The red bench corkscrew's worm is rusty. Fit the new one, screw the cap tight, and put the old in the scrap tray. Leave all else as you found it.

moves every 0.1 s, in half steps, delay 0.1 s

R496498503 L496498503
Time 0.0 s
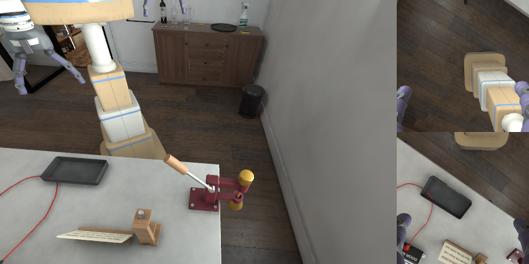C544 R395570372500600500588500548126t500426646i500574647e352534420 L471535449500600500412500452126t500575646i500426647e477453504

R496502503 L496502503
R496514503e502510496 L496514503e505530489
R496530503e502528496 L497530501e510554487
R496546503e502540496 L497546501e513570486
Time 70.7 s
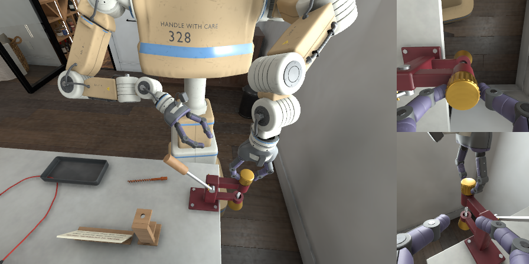C544 R508599347575543450445500417032t500475646i500524646e399583394 L539611323500600500597500476031t500524645i500476646e566515366

L504496506500610500500e498506499
L506496507500612500500
L506496507499612497500e496502500
L506496507499610497500e496506498
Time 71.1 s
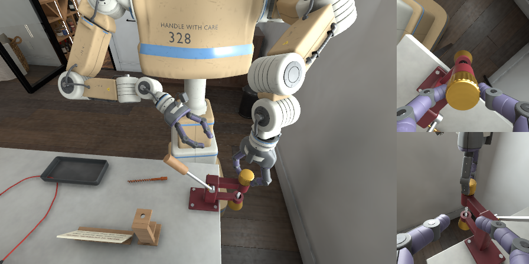C544 R508599347575542450445500417032t500475646i500524646e399583393 L538611323499600500551501414031t500524645i500477646e566515366

L506496505500610500500e498504499
L506496505500610500500e496502500
L506494505498610499500e497502501
L505496504498610499500e496504500
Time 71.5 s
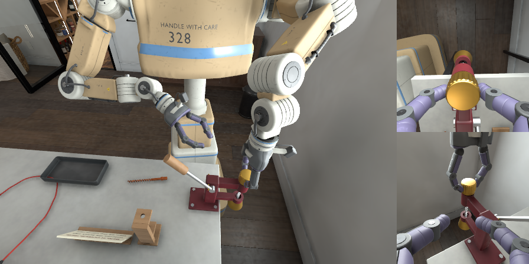C544 R508599348575542450445500417032t500475646i500524646e399583393 L538611323500600500476500403031t500524645i500477646e566515366

L505496503500610500500e494506499
L505494503500610500500e494504499
L505496503498610499500e498504499
L505496503498610499500
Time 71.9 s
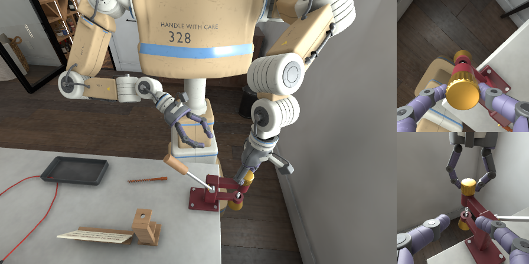C544 R508599348575542450445500417032t500475646i500524646e399582394 L539611323500600501414500449031t500524645i500477646e566516366

L505494503500610500500e498504499
L505494503500612500500
L504496502500612500500e498500499
L504494502498612499500
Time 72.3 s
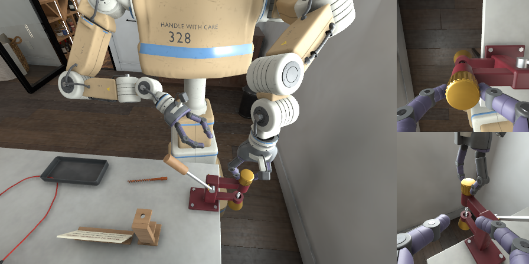C544 R508599347575543450445500417032t500475646i500524646e399582394 L539611323500600501403500523031t500524645i500477646e566515366

L504494502499610502500
L503496504499598502500
L503494504500586500500
L503494504500552500500
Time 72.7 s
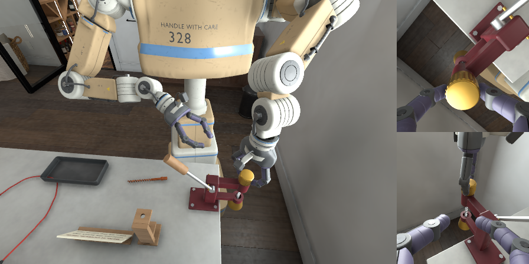C544 R508599347575542450445500417032t500475646i500524646e399582394 L539611323500600500443500582031t500524645i500477646e564511366

L501494503500522500500
hold
hold
hold
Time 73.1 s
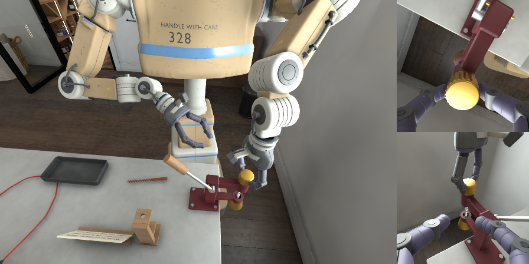C544 R508599348575543450445500417032t500475646i500524646e399583394 L539611323500600500458500591031t500524645i500477646e564511366

hold
hold
L501492503
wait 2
Rt500499500i500501500 L501492503500498500500t500483494i500525490
Lt500499500i500501500
L501492503500496500500t500502500i500498500
L501494503500490500500t500504500i500496500
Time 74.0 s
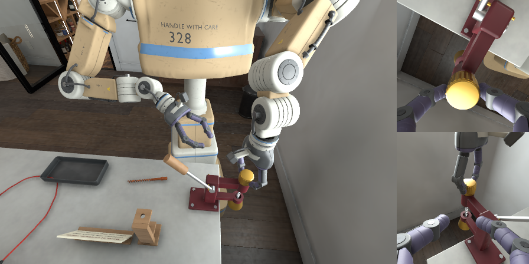C544 R508599348575543450445500417034t500474646i500525647e399583394 L539610323500600500456500590035t500526646i500475647e564511366

L501496503500464500500t500504500i500496500
L502498505499432502500i500497500
L502498505499406502500t500501500i500497500
L503498504500392500500t500501500
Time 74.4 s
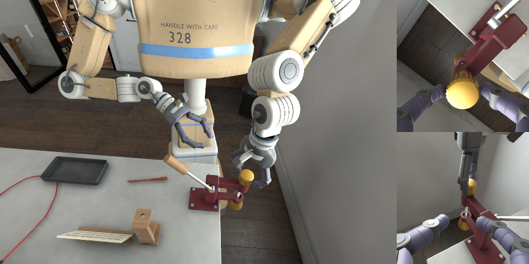C544 R508599347575542450445500417034t500474646i500525647e399582393 L539610323500600500423500564042t500530646i500471646e566513366

R499500502501498503500 L503498504500384500500t500501500
R495502502503496504500 L501498503500384500500i500499500
R488508501506494507500 L500498504500384500500t500501500
R482512500507492512500 L502498505500382500500
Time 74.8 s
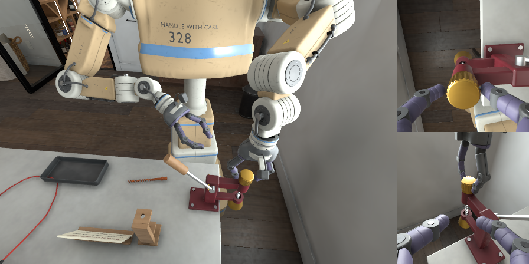C544 R507600347575545452446500416034t500474646i500525647e397580391 L539610323500600500401500489044t500531646i500470646e567518365

R474518499509488518500 L503498504500382500500
R469522496510486520500 L503498504500384500500
R462526496513482524500 L500498504500386500500e493514501
R460530497515480529500 L502498505500384500500e495506502
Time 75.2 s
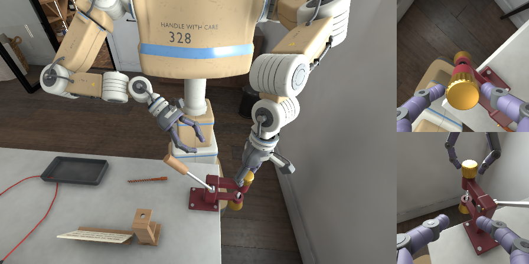C544 R500605347572558463455500411034t500474646i500525647e394572382 L539610323500600500441500419045t500531646i500470646e567522365

R455532497514480531500 L502498505500382500500e494502499
R456532495514480531500 L503498504500384500500e493502501
R456532495512480532500 L502496505500386500500
R456536495511480534500 L502496505500382500500e494502499
